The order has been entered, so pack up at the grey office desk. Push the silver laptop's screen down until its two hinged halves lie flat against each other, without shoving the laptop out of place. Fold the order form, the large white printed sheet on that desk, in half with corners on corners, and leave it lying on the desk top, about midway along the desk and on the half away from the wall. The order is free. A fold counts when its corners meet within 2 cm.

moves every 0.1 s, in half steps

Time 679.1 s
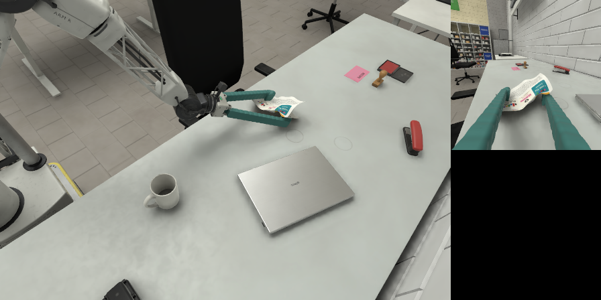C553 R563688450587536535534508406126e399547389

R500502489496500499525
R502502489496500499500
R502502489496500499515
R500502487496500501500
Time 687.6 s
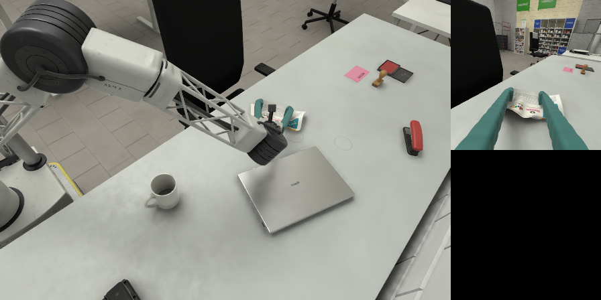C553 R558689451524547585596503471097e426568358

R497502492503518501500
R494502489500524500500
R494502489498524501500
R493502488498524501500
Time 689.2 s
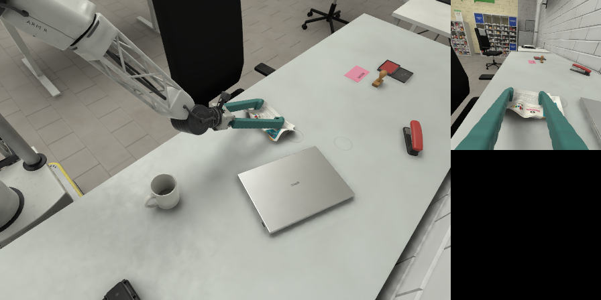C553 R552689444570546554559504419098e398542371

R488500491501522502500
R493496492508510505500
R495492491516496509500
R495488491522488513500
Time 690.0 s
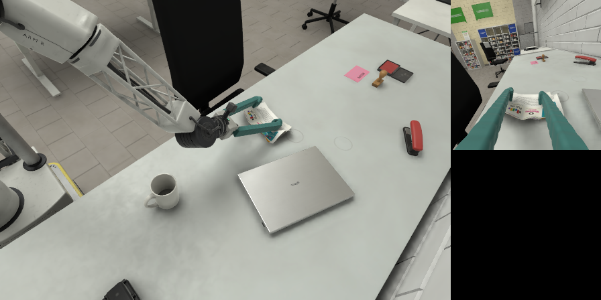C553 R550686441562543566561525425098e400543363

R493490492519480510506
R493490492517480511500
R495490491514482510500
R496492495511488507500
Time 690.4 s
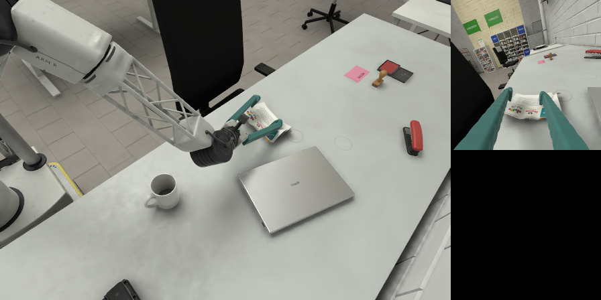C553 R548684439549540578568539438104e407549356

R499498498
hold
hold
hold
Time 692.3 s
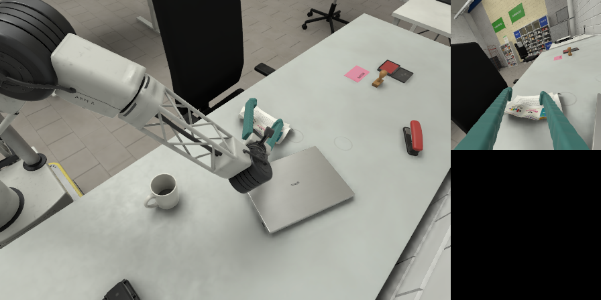C553 R546683436523538590581543461107e422563346

R495502493495486493500
R495506493495486493500
R495504493495486493500
R498506494495488491496
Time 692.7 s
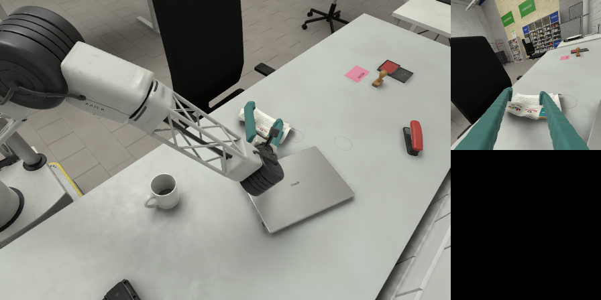C553 R545684434515540590587538469104e425566345

R499506498494494489500
R497508499493496488500
R497506499493498486500
R497506499493498486500
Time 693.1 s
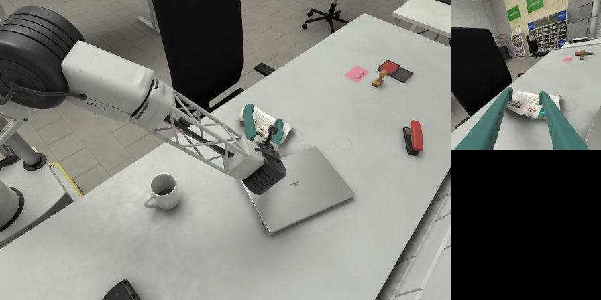C553 R545686434515543589591529471102e424565345

R497504499493498488500
R496508499493496488500
R494508500493496486504
R494508500495498485500
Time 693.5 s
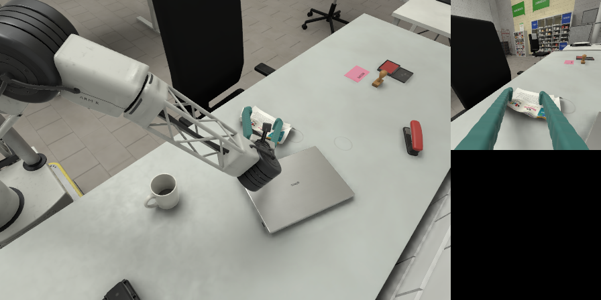C553 R544687434518545587594518472102e422563346

R494506500495498485508
R494508500495498487500
R496506501493498488500
R496506501495498493500
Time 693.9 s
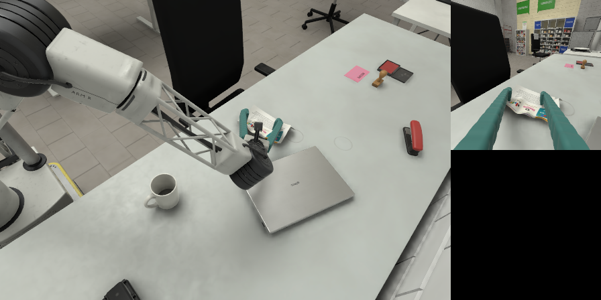C553 R543689434521546586596508472110e419560347

R498502501
hold
hold
hold
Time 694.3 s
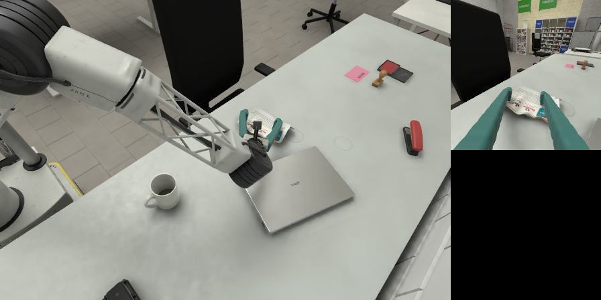C553 R543689434521547586596507473110e419560347

R504500505499514498497
R507500508501526496500
R505498509499534496500
R508502505497534499496
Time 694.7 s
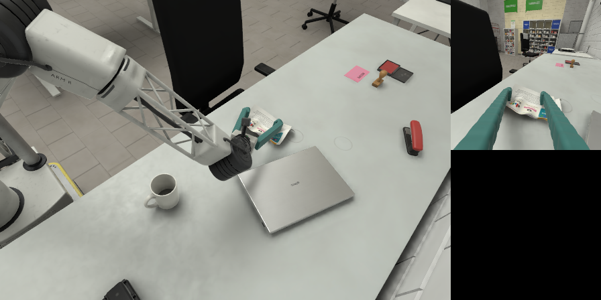C553 R544689435534546582591505459110e413554350

R507498508497534499509
R508500510497534499503
R507500508497534497500
R505502509496534499500
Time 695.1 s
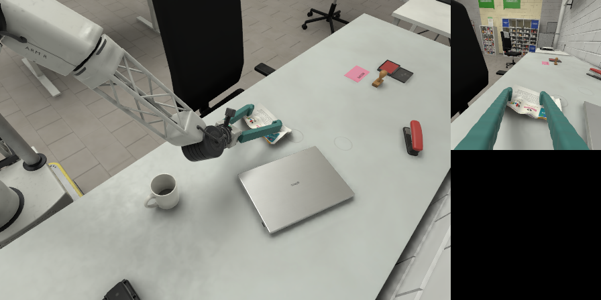C553 R546689437555546570577504436106e404546358

R507500508496534499500
R507500508497534499500
R507502508497534499500
R505502509497534499500
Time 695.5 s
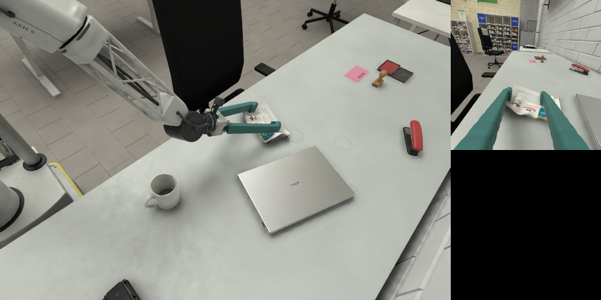C553 R548689439568546556562503422109e396540367

R505500509496532499500
R507498508495530498500
R507498508497530499500
R509502507497530499500
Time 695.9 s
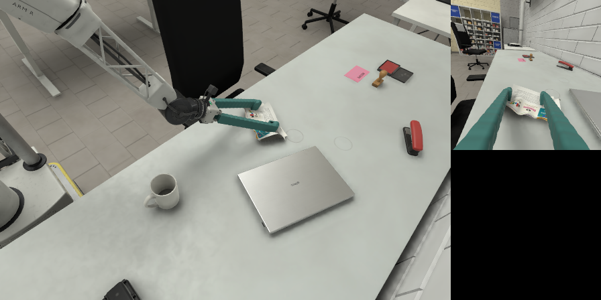C553 R549690440580547538542501409109e390538378

R507500506496528501500
R503502503491518512500
R503500501489508523500
R502502499488502532500
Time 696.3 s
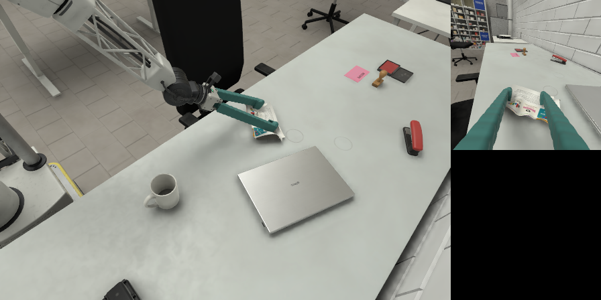C553 R550690441578557527533500406109e386536384

R500502500487500535500
R500502500487500535500
R500500500488500532500
R499502498488500532500
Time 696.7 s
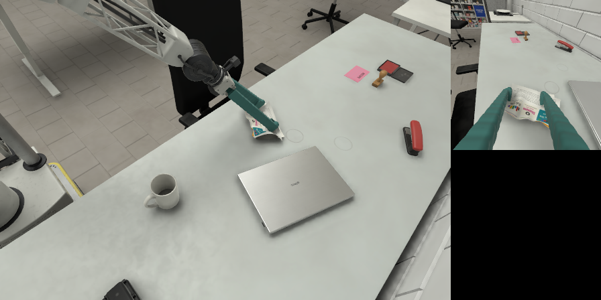C553 R550690441564573522533500406109e385535385

R499502498489500534500
R502502499487500535500
R501504497488500532500
R499504498488500532500
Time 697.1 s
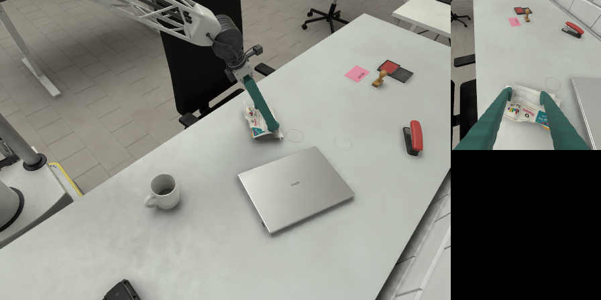C553 R550691441542589515533500406109e393542387

R499504498488500532500
R500506500488500532500
R500506500489502529500
R500504500492512520500
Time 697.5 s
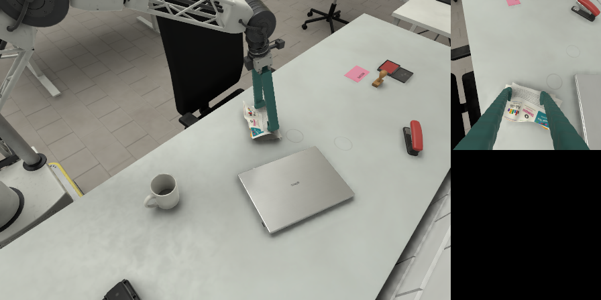C553 R550691441522597507532500405109e407555392

R500502500496522508500
R498500501500528500500
R499502498500530500500
R500502500500530500500
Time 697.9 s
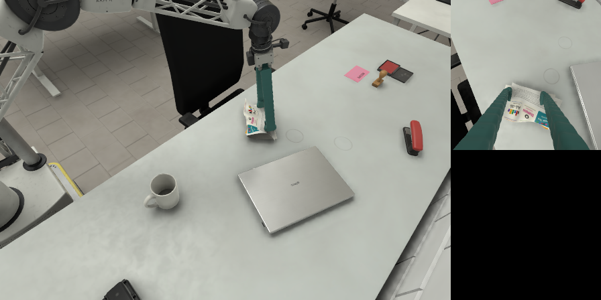C553 R550691441520598503512500401109e410558395

R500502500499530498500
R500500500499530498500
R501502497500526500500
R501502497500516500500
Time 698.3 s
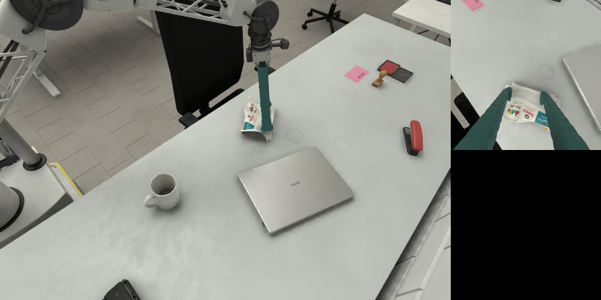C553 R550691441521598499493500400109e410559398

hold
hold
hold
hold
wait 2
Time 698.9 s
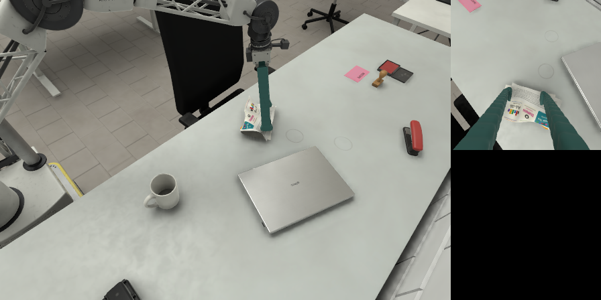C553 R550691441521598498492500400109e410559398

R498496501508498499500
R497490499519498499500
R497486497525496497500
R497486497525496497500
